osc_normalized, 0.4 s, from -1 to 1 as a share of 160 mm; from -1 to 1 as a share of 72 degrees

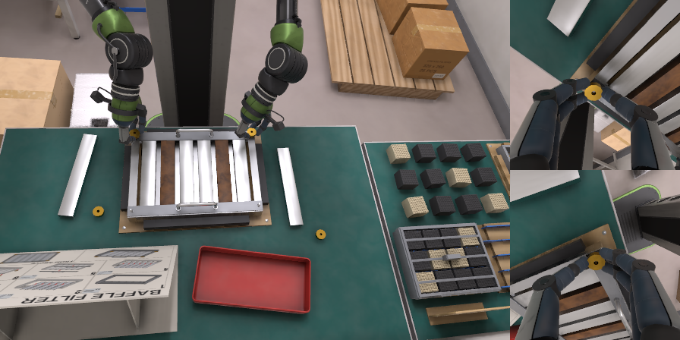R 266 -152 57, -2 0 -100, -95 31 1, 14, tips 0 -17 145, 12 15 147, -12 15 146. L 263 157 56, -2 1 -100, 60 -80 -2, 15, tips 0 16 145, 12 -15 146, -12 -15 146. Base. Camera 787 3 877, -44 16 -88, 9 99 14

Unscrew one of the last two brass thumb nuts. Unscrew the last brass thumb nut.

[0.003, 0.002, 0.000, 0.003, -0.003, 0.077, 0.66, 0.000, -0.085, 0.023, 0.000, 0.076, 0.022, 0.000, 0.075, 0.015, 0.001, 0.000, 0.003, -0.001, 0.002, 0.078, 0.66, 0.000, 0.084, 0.023, 0.000, -0.070, 0.016, 0.000, -0.072, 0.020, 0.000, 0.000, 0.000]
